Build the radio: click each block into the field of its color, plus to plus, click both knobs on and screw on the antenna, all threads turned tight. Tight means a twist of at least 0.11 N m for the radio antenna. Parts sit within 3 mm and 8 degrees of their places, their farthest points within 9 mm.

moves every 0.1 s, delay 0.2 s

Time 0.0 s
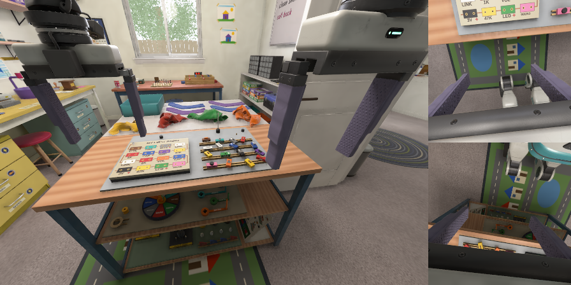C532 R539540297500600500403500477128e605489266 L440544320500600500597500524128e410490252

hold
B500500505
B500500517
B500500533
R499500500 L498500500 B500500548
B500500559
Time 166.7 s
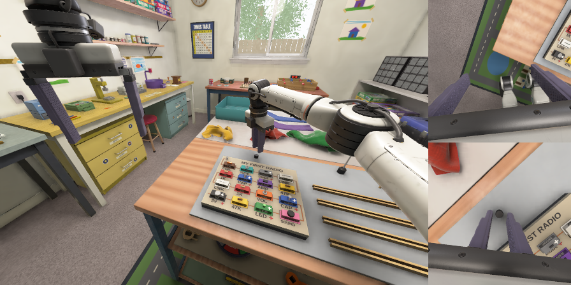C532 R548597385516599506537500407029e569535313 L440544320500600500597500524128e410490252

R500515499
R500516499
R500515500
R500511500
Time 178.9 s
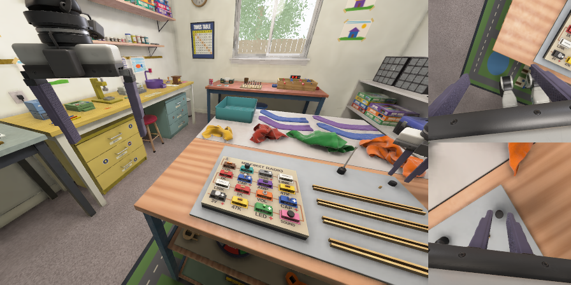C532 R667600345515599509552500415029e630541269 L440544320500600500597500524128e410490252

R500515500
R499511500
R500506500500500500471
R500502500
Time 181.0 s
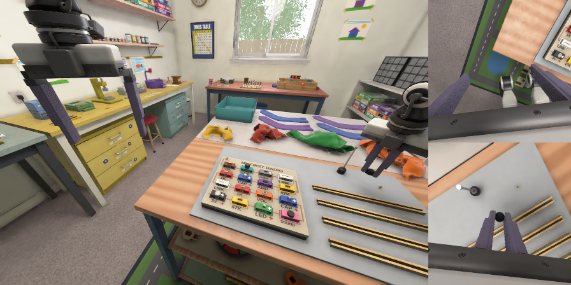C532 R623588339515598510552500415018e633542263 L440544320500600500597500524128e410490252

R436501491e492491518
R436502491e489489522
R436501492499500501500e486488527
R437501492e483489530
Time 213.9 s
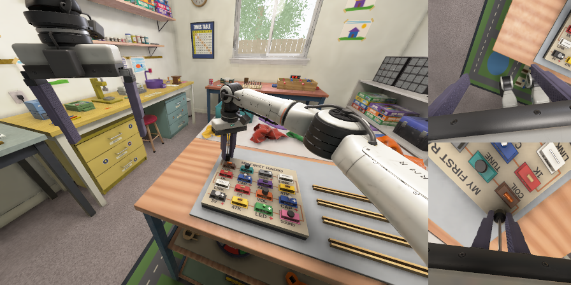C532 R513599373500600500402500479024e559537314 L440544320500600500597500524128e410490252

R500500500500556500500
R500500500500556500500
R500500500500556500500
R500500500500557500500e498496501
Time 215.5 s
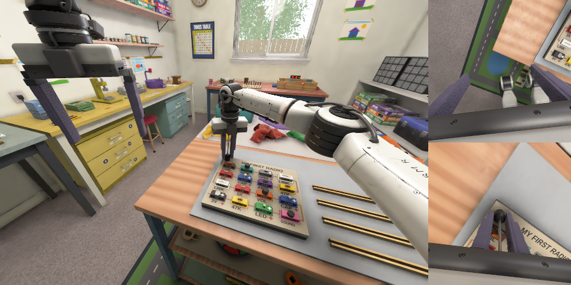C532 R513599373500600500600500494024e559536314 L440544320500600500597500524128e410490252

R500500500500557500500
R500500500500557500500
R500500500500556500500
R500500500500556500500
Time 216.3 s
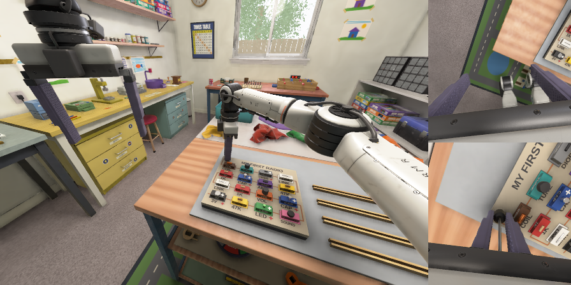C532 R513599373500600500481500402025e559535314 L440544320500600500597500524128e410490252

R500500500500524500500
R500500500500512500500
hold
hold
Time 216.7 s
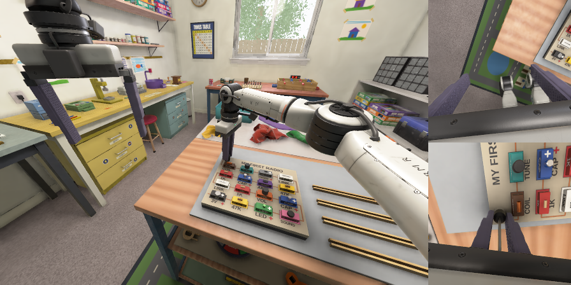C532 R513599373500600500444500417024e559535314 L440544320500600500597500524128e410490252

hold
hold
R500500500500501500510
R500500500500501500507
R500500500500500500500
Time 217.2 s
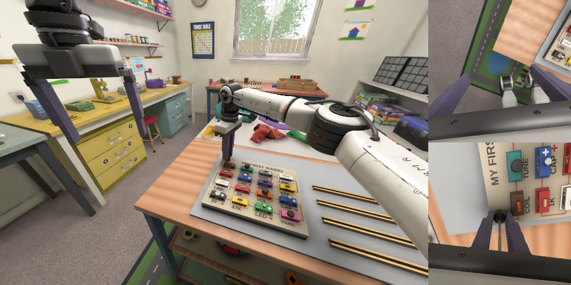C532 R513599373500600500443500418034e559535314 L440544320500600500597500524128e410490252

hold
hold
hold
hold
hold
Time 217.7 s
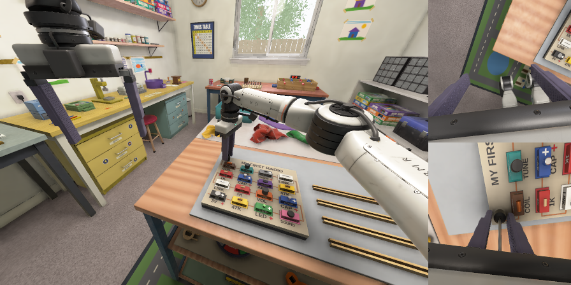C532 R513599373500600500443500418031e559534314 L440544320500600500597500524128e410490252

R500496500
R500490500
R500477500
R500465500500500500539
R500458500
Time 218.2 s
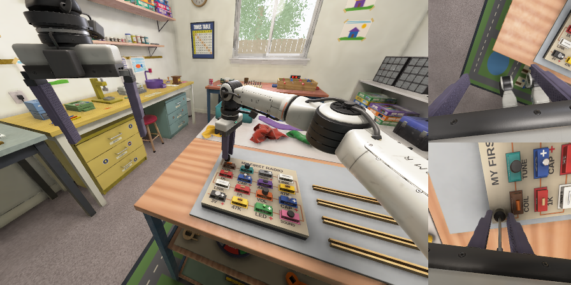C533 R513594373500600500443500418031e558532313 L440544320500600500597500524128e410490252

R500456500
R500455498500498500500
R502457494500495500500
R506463482500485500500
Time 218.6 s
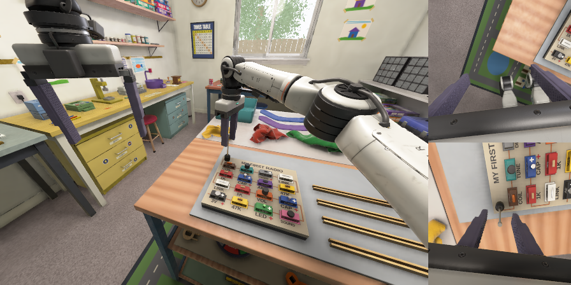C532 R513574373500600500444500417070e553523311 L440544320500600500597500524128e410490252

R510472470500475500500
R514483462500469500500e549487493
R514494458500467500500e548488491
R511500468499474500500e534492491
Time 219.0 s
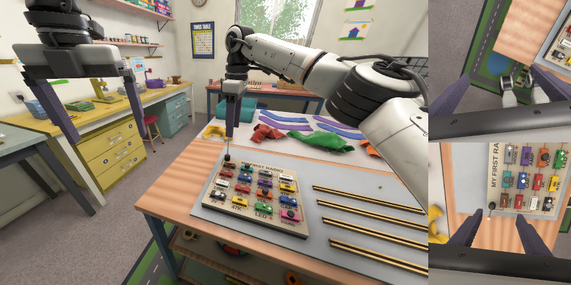C532 R517561361500600501474501403070e566516309 L440544320500600500597500524128e410490252

R507501481499485500500e517495495
R503502492499494500500
R501501498499498500500
hold
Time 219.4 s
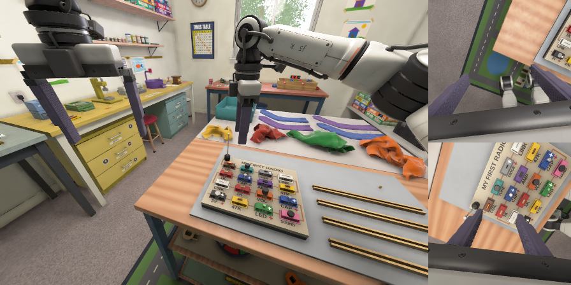C532 R520561352500600501500501400070e577513306 L440544320500600500597500524128e410490252

R499500500
hold
hold
hold
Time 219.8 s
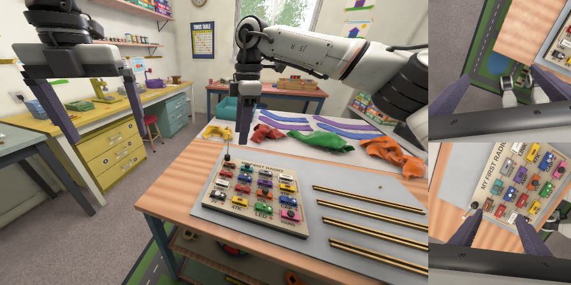C532 R520561352500600500501500400070e576514306 L440544320500600500597500524128e410490252

hold
hold
hold
hold
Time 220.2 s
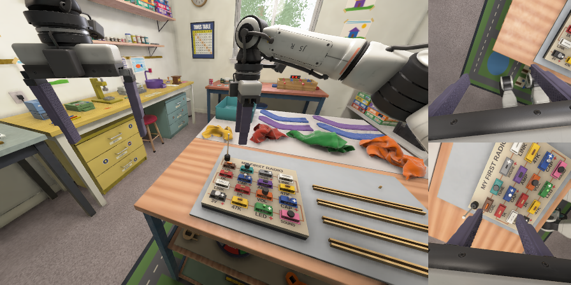C532 R520561352500600500501500400070e576514306 L440544320500600500597500524128e410490252

hold
hold
hold
hold
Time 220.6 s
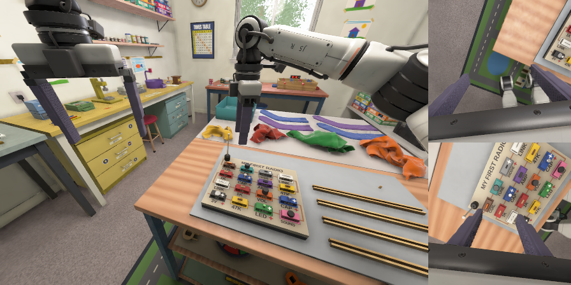C532 R520561352500600500501500400070e576514306 L440544320500600500597500524128e410490252

done
